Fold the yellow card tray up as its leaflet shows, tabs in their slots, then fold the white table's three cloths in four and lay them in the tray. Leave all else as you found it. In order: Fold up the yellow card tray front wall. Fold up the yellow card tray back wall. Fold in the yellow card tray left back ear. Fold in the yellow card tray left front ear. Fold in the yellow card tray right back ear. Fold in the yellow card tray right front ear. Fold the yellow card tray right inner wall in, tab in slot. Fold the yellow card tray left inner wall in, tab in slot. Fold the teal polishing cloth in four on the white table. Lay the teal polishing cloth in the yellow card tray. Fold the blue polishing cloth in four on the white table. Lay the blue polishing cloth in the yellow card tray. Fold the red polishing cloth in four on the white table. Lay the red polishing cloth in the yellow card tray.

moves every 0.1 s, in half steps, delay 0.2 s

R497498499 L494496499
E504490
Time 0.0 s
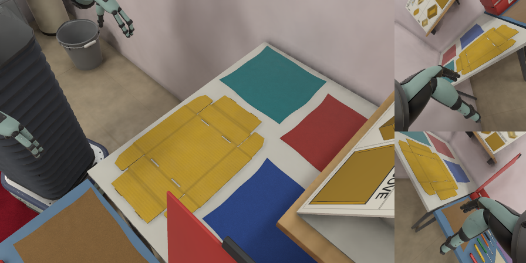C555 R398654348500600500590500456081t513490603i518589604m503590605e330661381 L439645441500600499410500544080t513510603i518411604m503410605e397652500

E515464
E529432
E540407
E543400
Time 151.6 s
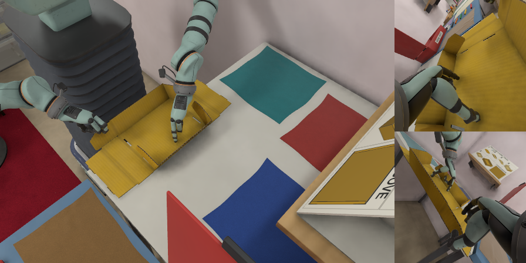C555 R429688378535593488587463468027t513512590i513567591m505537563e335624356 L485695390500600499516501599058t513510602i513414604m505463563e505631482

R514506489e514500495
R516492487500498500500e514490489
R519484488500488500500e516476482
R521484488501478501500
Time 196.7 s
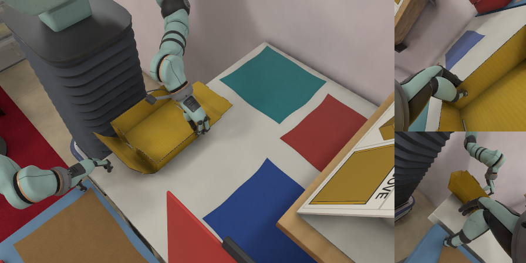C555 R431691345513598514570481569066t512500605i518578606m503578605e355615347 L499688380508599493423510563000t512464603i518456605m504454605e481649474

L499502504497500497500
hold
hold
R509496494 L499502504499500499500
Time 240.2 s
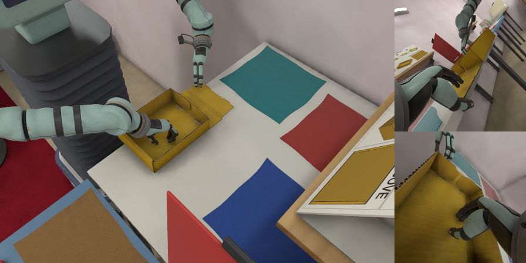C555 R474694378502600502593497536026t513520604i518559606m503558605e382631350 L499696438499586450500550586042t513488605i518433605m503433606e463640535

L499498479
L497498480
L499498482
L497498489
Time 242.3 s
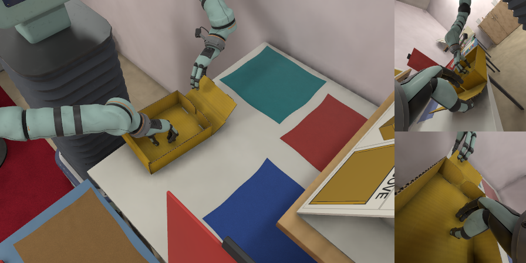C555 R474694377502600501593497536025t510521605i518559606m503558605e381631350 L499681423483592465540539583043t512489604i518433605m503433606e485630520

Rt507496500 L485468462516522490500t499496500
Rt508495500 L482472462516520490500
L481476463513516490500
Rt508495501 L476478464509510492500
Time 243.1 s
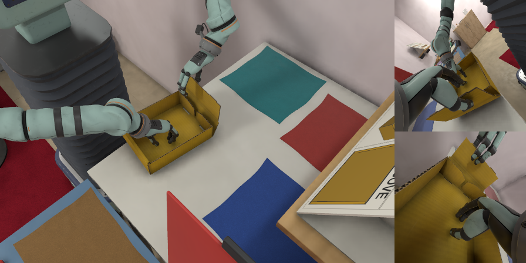C555 R474694377502600501593497536025t511520604i518559606m503558605e381631350 L493671408489598486564518575041t513487604i518433605m503433606e497621500

Rt509495501 L475494471
L485496481501500499500t500498501
Rt509495501
hold
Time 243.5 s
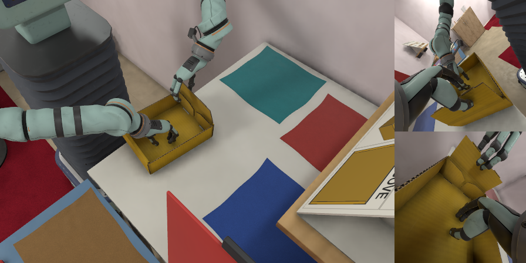C555 R474694377502600501593497536025t512520604i518559606m503558605e381631350 L489670402491599489564514575041t513487604i518433605m503433606e499621494

Rt510495502 L496498501
L499498501
L510500507497500503500t500499499
L522500514494500506500
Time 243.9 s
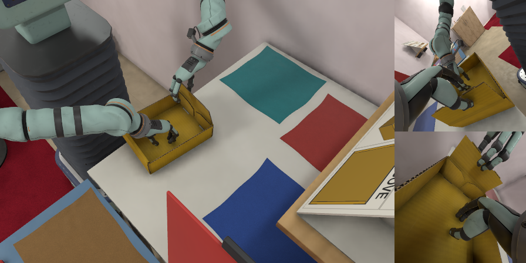C555 R474694377503600501593497536026t512520604i518559606m503558605e381631350 L489670401491599489564514575041t512487605i518433605m503433606e499621493

L531502520493498507500
Rt506496500 L532504524490496507500
Rt505496500 L534504526486496511500
L535504527483496514500t500500499
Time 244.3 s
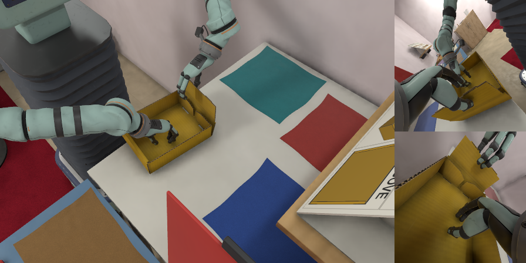C555 R474694377502600501593497536026t515520605i518559606m503558605e381631350 L494670405487598485563520575041t513487604i518433605m503433606e498622496

Rt504496501 L535502527483496514500t500501500
Rt504496501 L535500527484494513500
Rt503496501 L539498523483492511500e496510501
L542496518484492510500e499508493
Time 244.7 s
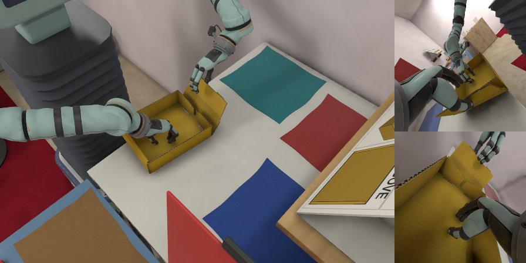C555 R474694377502600502593497536026t515520605i518559606m503558605e381631350 L502671411477593472557536573041t512488604i518433605m503433606e495625502

Rt503496501 L545494515490492507500e495514483
Rt503496501 L544498513496490504500t500501500i500498500m500498500e495518477
Rt502496501 L539502515499490501500e495516477
L537506517501492499500t500503500i500498500m500498500e496514479
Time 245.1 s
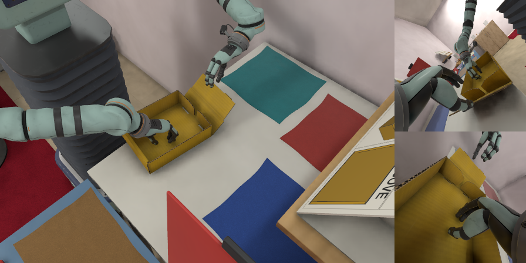C555 R474694377502600502593497536026t514520605i518559606m503558605e381631350 L513670414473588461550547573042t512488604i518433605m503433606e494627503

L534516517i500498500m500498500e499510467
Rt501497501 L531528515501498499500i500498500e499512456
L518534507t500502500m500498500e495516452
L503536500e494520453
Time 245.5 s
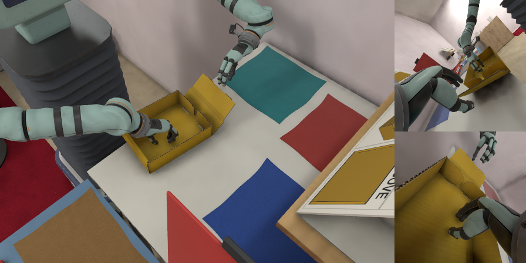C555 R474694377502600502593497536026t514520605i518559606m503558605e381631350 L522673418475588460547547575047t512490604i518431605m503431606e492630501

L492532491501504499500
Rt501497500 L486526488501506499500
Rt501497500 L487514493500504500500
Rt500497500 Li500499500
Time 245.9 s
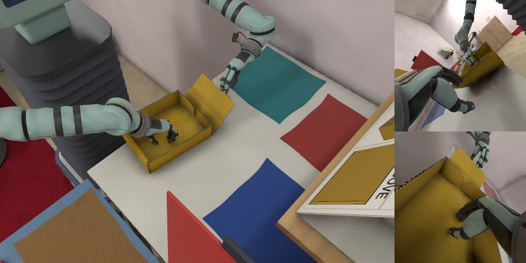C555 R474694377502600502593497536026t514520605i518559606m503558605e381631350 L523681418474588460548547574049t512492604i518430605m503429606e490634494

hold
hold
L486496488503506497500i501498500
Rt501498501 L478492480503512497500m500499500
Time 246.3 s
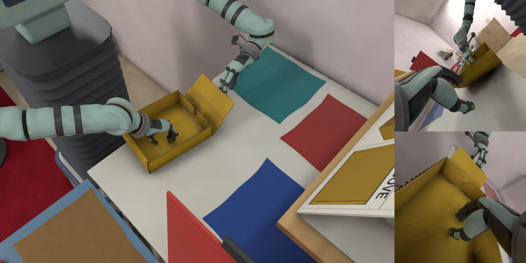C555 R474694378502600502593497536027t513519604i518559606m503558605e381631350 L522682417473588460548548573049t512492604i517431605m503430605e490635492

Rt501499501 L473486476503516500500
L472482474503518500500i500497500
Rt501501501 L475476474501518499500i500499500
Rt500501501 L476476478501518499500i500501500
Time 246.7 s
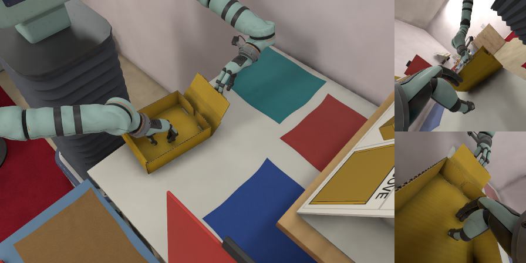C555 R474694378502600502593497536028t513517604i518559606m503558605e381631350 L518680414470588463555548568050t512492604i518429605m503429605e491634489

Rt499501501 L475476480501518499500
Rt499502501 L471480478501518499500
Rt499502500 L471484476500516500500e498498455
L469488474500512500500e493502459
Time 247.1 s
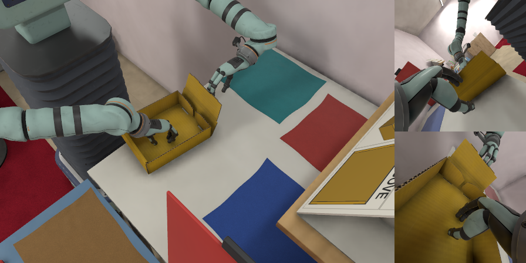C555 R473694377502600502593498536028t513518605i518559606m503558605e381631350 L514675409466588468564547560050t512492604i518429605m503429605e492632484

Rt500503500 L468490476500508500500
Rt500503500 L471492478
L471496481
Rt499504499 L469498480
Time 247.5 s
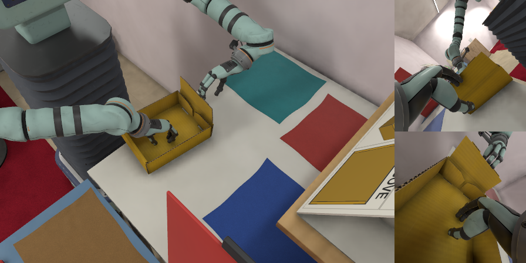C555 R473694377502600502593498536027t513518605i518559606m503558605e381631350 L507673403463588471569547555050t512492604i518429605m503430605e491633479

L471502481501500499500m501499500
L475504483503500497500
L476508484503500497500
Rt500505500 L478510486503500497500i499498500m500499500
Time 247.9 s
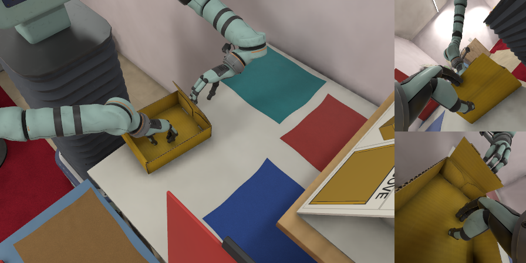C555 R473694378502600502593498536027t513518605i518559606m503558605e381631350 L502673399464589471569546555049t512492604i518431605m504429605e490635479

L486508491
Rt500506500 Li499496500
Rt500506499 L496500499m499499500
Li500496501
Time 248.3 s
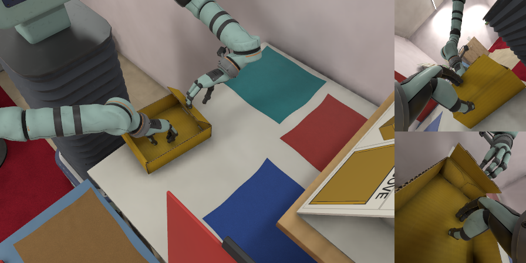C555 R473694378502600502593498536027t513519605i518559606m503558605e381631350 L499675397465590473570544556049t512492604i518432605m504429605e488636478

L496502499i500495501
Rt500506499 L490508496501502499500
Rt499507499 L483514494501504496500
L482518493503504494500i501496500m500501500
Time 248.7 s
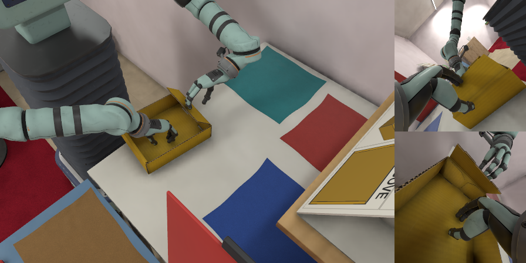C555 R473694378502600502593498536027t513519604i518559606m503558605e381631350 L499675397465590473570544556050t512492604i517430606m503429605e488636477

L483522491504502496500
L486522491507500493500i501497499
L489522494509500489500i501498499
Rt499507499 L493520496509500486500i500502499
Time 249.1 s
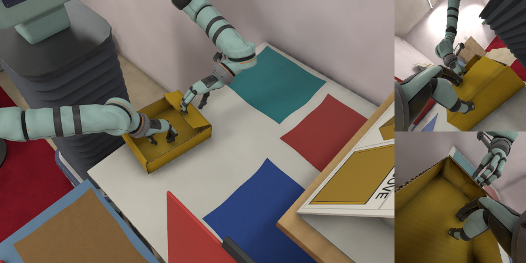C555 R473694377502600502593498536027t513519604i518559606m503558605e381631350 L495679395467591476573541555051t512492604i518427606m503430605e487638475

L494520497510500485500t501499500i500503500m500500501
Rt500508499 L496518499511498486500t501497500m500501500
L496518499511498486500t501489499i499506500m500503500
L497518500512500483500t501477496i499514499m500508499
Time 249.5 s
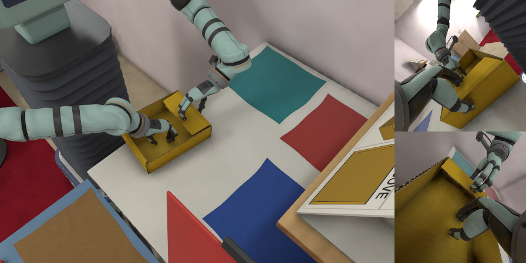C555 R473694377502600502593498536027t513519604i518559606m503558605e381631350 L495684395477596482576529558050t513492604i518428605m503430605e486638475

L499516501513500482500t501477496i499514499m500508499
L497516500516500482500t501484497i500509499m500509499
L497516497516500482500t501485497i500507499m500507499
L496514496514500483500t502484496i500509498m500508499
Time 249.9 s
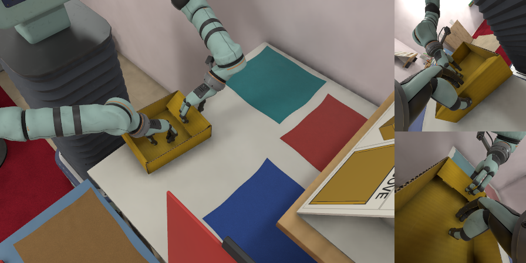C555 R473694378502600501593498536027t513519604i518559606m503558605e381631350 L495688395490599491579514560032t513481603i517437605m503436604e487638475

Rt500509500 L496514499513500482500t502483496i500509498
Rt500509500 L497514500512500483500t502481495i500508498m500505499
Rt500509499 L497512497512500486500t502481495i500507499m500504500
Lt502481495i500507499m500504500
